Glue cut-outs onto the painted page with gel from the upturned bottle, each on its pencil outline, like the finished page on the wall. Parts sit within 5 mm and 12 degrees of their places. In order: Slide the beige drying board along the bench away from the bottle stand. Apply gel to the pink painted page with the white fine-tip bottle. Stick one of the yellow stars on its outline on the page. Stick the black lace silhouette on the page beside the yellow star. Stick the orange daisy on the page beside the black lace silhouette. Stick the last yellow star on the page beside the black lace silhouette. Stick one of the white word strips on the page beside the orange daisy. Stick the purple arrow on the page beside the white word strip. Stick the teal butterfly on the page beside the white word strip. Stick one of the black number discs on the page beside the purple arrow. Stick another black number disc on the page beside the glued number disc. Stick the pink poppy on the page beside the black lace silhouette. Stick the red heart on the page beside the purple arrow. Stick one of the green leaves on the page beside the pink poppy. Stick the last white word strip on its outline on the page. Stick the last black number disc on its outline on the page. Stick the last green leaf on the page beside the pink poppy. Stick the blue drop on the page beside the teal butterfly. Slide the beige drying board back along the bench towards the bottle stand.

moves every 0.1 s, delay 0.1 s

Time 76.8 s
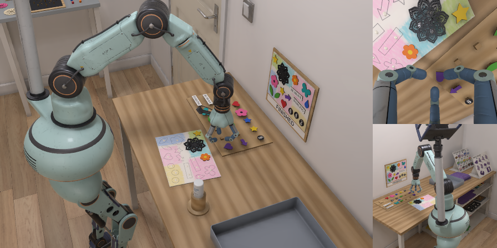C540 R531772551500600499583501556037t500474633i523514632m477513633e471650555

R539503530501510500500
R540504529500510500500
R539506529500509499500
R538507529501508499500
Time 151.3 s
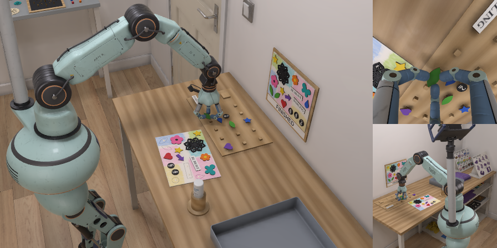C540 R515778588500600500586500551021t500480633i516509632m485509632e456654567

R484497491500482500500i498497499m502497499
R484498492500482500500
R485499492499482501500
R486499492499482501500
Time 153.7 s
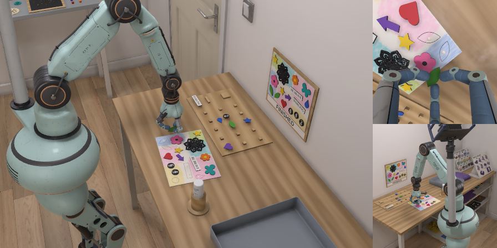C540 R478778568500600500443500582021t500480633i516509632m485509632e444636559

R481507489500483500500
R483512491500489500500
R487515493500495500500
R493510496
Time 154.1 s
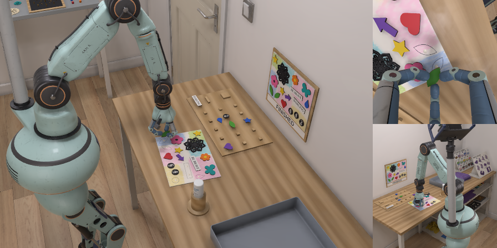C540 R470782563500600500428500569021t500480633i516509632m485509632e446637559

hold
hold
R500500500
R500501500
R501505500
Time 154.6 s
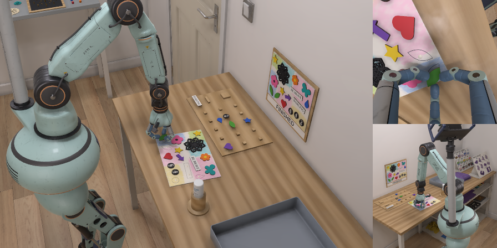C540 R469784563500600500427500569021t500480633i516509632m485509632e446638559

R501508501500501500500
R500508501
R500507500t500503497i500498499m500498499
Rt500501499i500499500m500499500
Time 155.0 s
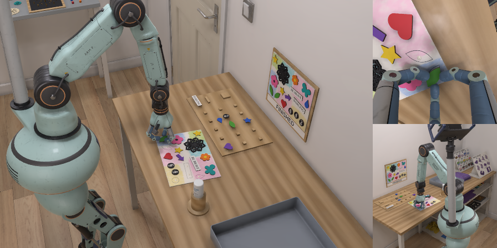C540 R469787563500600500428500569021t500480633i516509632m485509632e448641559

Rt500499500i501501500m499501500
Rt500497500i503502500m497502500
Rt500496500i504502500
Rt500497500m497502500
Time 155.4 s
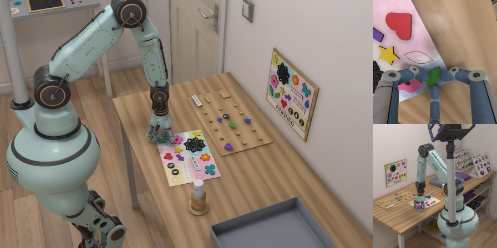C540 R469788563500600500428500569025t500478633i517510632m483510632e449641559

Rt500499500m498501500
hold
Ri501501500m499501500
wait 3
R500494500
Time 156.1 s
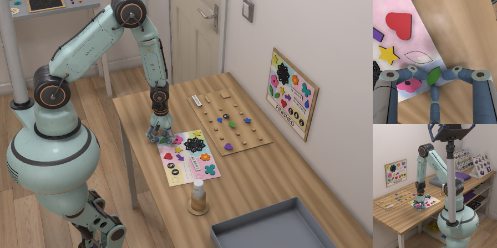C540 R469788563500600500428500569031t500476633i520512632m480512632e449641559

R501488502t500499500i501501500m498501500
R507482511500502500500
R514480522500504500500
R523482534500507500500t500499500
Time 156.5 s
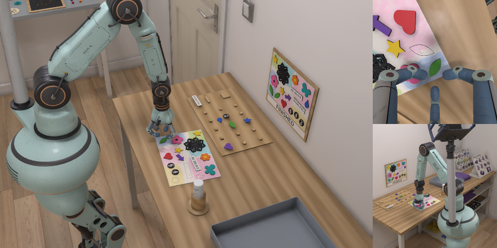C540 R472781568501600500430500572034t500476633i521512632m479513632e444636561

R527488542500510501500
R530492546500511501500
R531494546500512500500
R530495545501513500500
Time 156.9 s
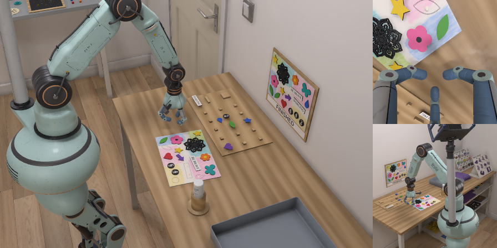C540 R485776586500600499443501582034t500475632i521513632m478513632e444640568

R530496546501513500500
R531498546501512499500
R530500546501511499500
R528504543501510500500
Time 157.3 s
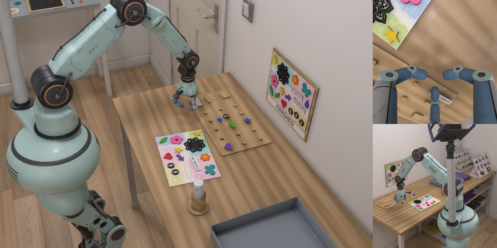C540 R499775606500600500459500591034t500475632i521513632m478513632e447649577

R526508539500508500500
R519512529
R512514518501501499500
R506510508
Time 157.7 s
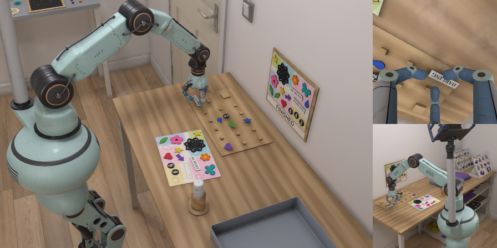C540 R508780619500600499465501594034t500475632i521513632m478513632e452662583

R502504502
hold
hold
R501504500
R501509499
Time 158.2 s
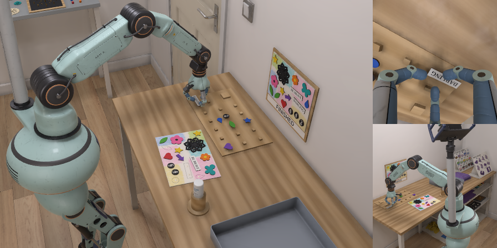C540 R508781619500600500465500594034t500475632i521513632m478513632e452663583

R501511499
R501509500
R500506500
hold
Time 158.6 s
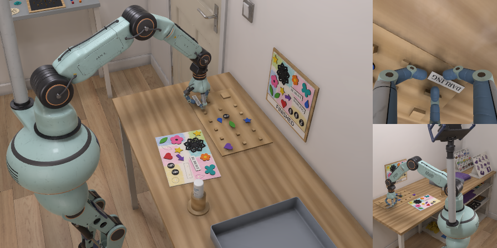C540 R509785619500600500465500594034t500475632i521513632m478513632e453666584

hold
Rt500506500i495497500m505497500
Rt500501500i499499500m501499500
Rt500503498i497498498m503498498
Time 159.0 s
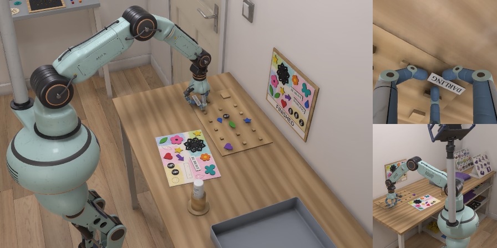C540 R509785619500600500465500594028t500478633i519511632m481511632e453666584

Rt500503500i496498500m504498500
hold
Rt500503501
Rt500503501i501500501m499500501
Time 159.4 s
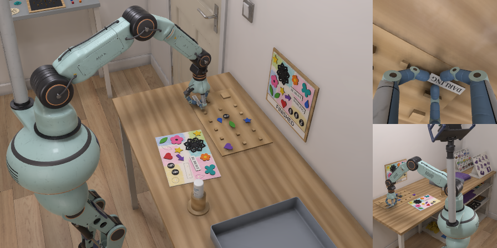C540 R509785619500600500465500594023t500481632i517510633m483510633e453666584

R500501500t500504500m499500500
Rt500499500i499499500m501499500
Rt500501499i495497498m505497498
Rt500502498i494497497m507497497
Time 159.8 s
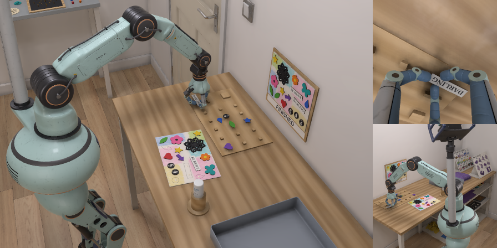C540 R509786619500600500465500594021t500482632i516509633m484509633e453666584

hold
Ri495498497
Rt500501499
hold
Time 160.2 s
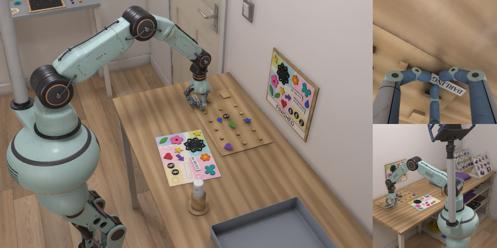C540 R509786619500600500465500594018t500484632i516508632m484508632e453666584

R500499500
R500495500
R500489498
R499484487500501500500
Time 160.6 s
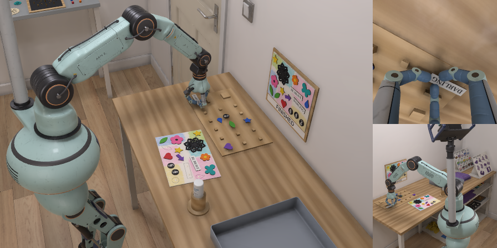C540 R509783619500600500465500594018t500484631i516508632m484508632e453665583

R497483474
R496486462500501500500t500501500
R496491454500502500500
R496494450500503501500
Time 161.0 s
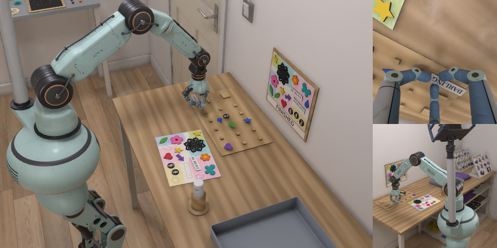C540 R507777604501600500467500595018t500484632i516508632m484508632e452654575

R495496449499503501500
R495498449499503500500i494499497
R495499449499503500500
R495500449500503500500
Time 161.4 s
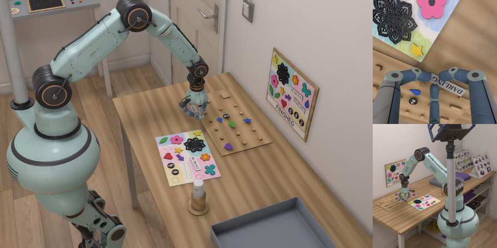C540 R504776582500600500472500596018t500484632i515508632m484508632e452647564

R496500450500503500500
R495500450499503500500
R495501449499503500500
R495502449499503500500
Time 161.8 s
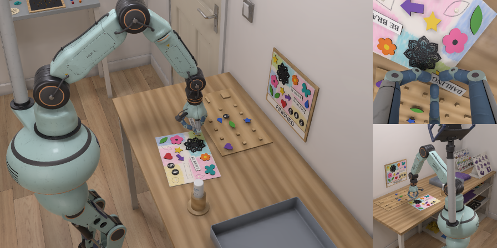C540 R502777560500600500476500597018t500484632i515508632m484508632e452643553

R495502449499503500500
R495502449500503500500
R494503450500503501500
R495504450499503500500
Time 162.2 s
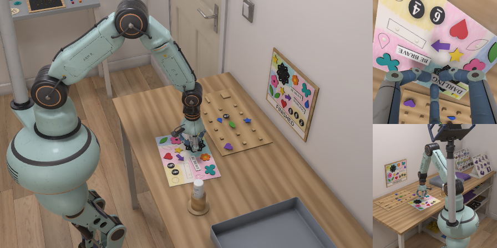C540 R499778538500600501481499598018t500484632i515508632m484508632e453642541

R495505451499502500500m506499497
R495507453499502500500
R496509457
R497512469
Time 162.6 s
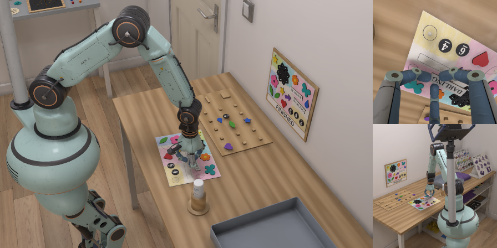C540 R496781517500600500483500599018t500484632i515508632m484508632e454643529

R498513480
R499508491
R500503498
R500500500
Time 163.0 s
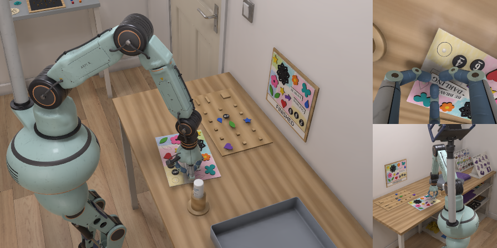C540 R496784512500600500483500599018t500484632i515508632m484508632e456646525

hold
R500501500
R500505501
R500508501
R500508501
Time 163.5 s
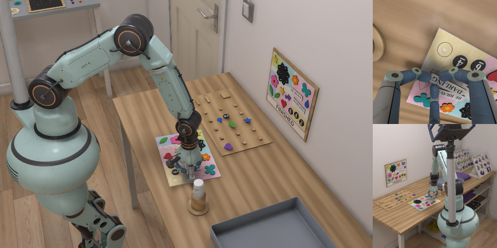C540 R496785512500600500483500599018t500484632i515508632m484508632e456647525

R500506500i495499498m505499498
R500503500t500501500i498500499m502500499
Rt500499500i501501500m499501500
Rt500496500i503502500m497502500
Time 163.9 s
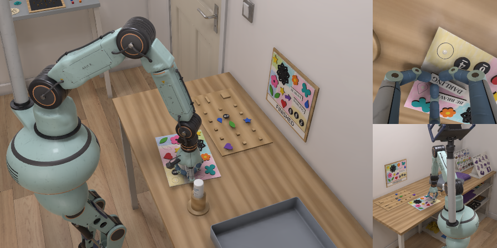C540 R496788512500600500483500599018t500484632i516508632m484508633e457648525

hold
hold
Rt500498500
hold
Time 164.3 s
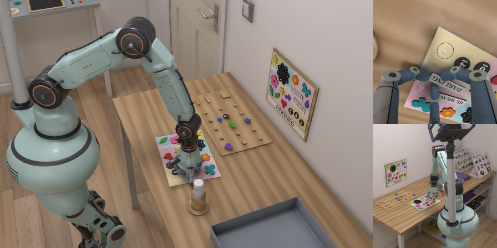C540 R496788512500600500483500599026t500480632i518510632m481510633e457648525

Rt500499501i500501500
Rm500501500
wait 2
R500494500
R501488502t500496500i504502500m497502500
R506483513
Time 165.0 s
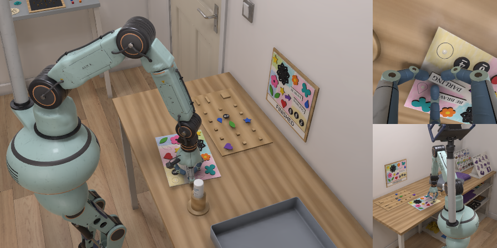C540 R496786512500600500483500599027t500479633i518511633m481511633e456647526

R512481526i503502500
R518484538500501500500
R522489547
R523493550501501500500
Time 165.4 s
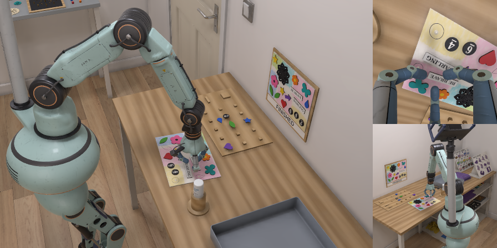C540 R502779525500600499484501599034t500475633i522513633m479513633e455644535

R524494550501502500500
R524495551
R523497550500502500500
R523497550
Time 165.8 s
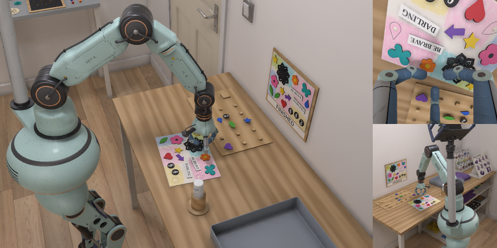C540 R513776547500600500486500599034t500475633i522513633m479513633e457648547

R523498550501502500500
R524498551
R524500550501502500500
R524501551
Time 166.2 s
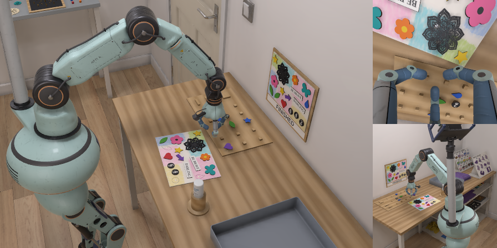C540 R522775565500600500489500599034t500475633i522513633m479513633e459654555

R523502550
R522505548501501499500
R520508543
R515512533
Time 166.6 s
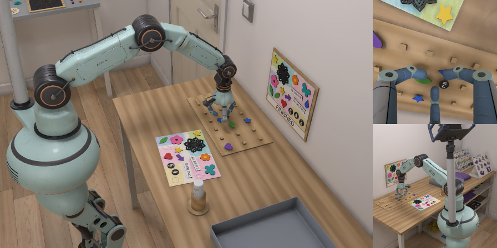C540 R534777589500600500491500600034t500475633i522513633m479513633e464672567

R510514521
R505509510
hold
hold
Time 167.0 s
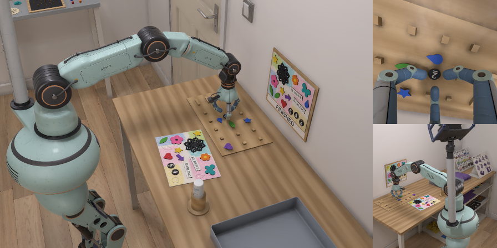C540 R537781597500600500491500600034t500475633i522513633m479513633e465679570

hold
R501505499500502500500
R502510499500503500500
R502511499
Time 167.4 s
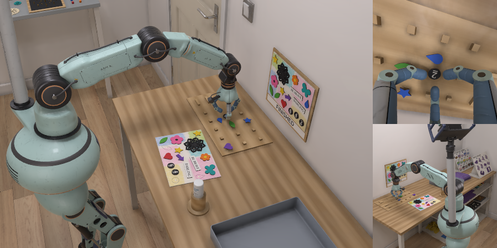C540 R538783597500600500493500600034t500475633i522513633m479513633e465681570

R501508500
R500505500
R500502500
R500501500
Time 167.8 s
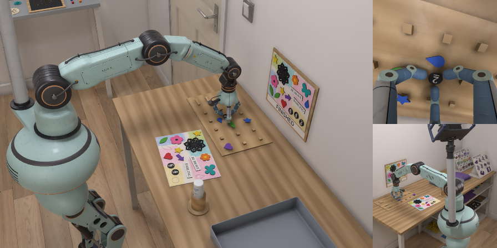C540 R538785597500600500494500600034t500475633i522513633m479513633e466683570

Rt500507500i491494500m509494500
hold
Ri496497500m505497500
Rt500500499i499500499m501500499
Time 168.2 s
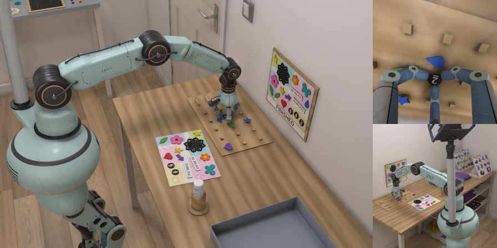C540 R538786597500600500494500600023t500480633i517509634m484509634e466683570

Rt500501498i496498497m504498497
Rt500502498i495497497m505498497
Rm504498497
Rm503498498
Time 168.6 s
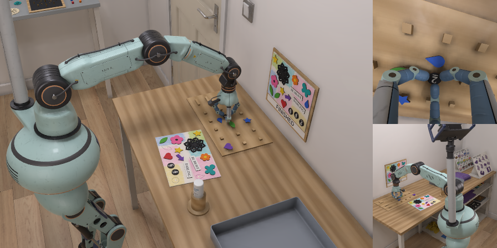C540 R538785597500600500494500600022t500479632i516509632m485509632e466683570

hold
hold
R500496500t500502499i497498498m502498499
R498490498t500501499
R493484488i498498499m501499499
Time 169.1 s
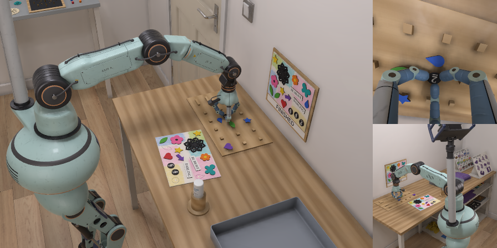C540 R538783597500600500494500600022t500479632i516509632m484509632e465681570

R486482475500501500500
R479485464i499499499
R474490457499501500500
R473494454499502501500m501500500
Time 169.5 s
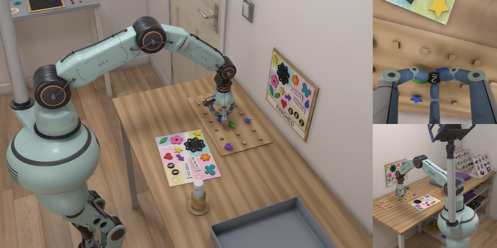C540 R531778585501600501495500600022t500479632i516509632m484508632e463668565

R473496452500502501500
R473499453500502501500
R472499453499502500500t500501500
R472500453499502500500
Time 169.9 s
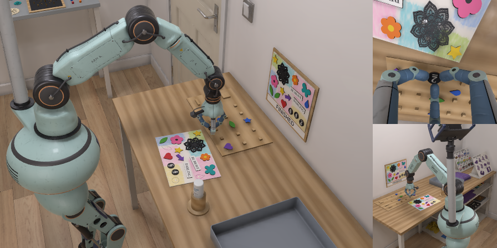C540 R518777565500600501498499600022t500479632i516509632m484509632e459653556

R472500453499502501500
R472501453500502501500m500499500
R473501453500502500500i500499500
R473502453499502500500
